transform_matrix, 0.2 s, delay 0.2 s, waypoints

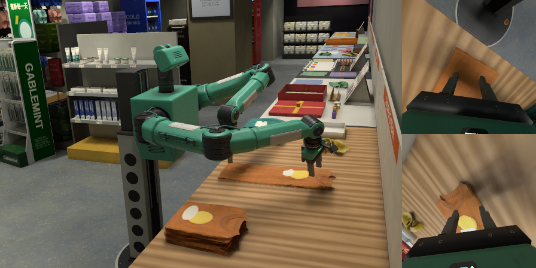R 739 -126 90, 7 34 -94, -37 -87 -34, 50. L 367 -67 88, -4 14 -99, -36 92 15, 50. Base. Camera 844 -1680 727, -34 89 -30, 94 34 -5
right matrix: 0.927 -0.369 0.069 0.739 -0.370 -0.865 0.338 -0.126 -0.065 -0.339 -0.939 0.090; gripper: 0.050
left matrix: -0.932 -0.361 -0.040 0.367 -0.362 0.921 0.140 -0.067 -0.014 0.145 -0.989 0.088; gripper: 0.050
base: 0.000 0.000 0.000

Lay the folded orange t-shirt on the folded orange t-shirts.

right matrix: 0.824 -0.566 0.031 0.706 -0.540 -0.768 0.345 -0.129 -0.171 -0.301 -0.938 0.097
left matrix: -0.832 -0.554 -0.034 0.393 -0.555 0.832 0.018 -0.023 0.018 0.034 -0.999 0.093
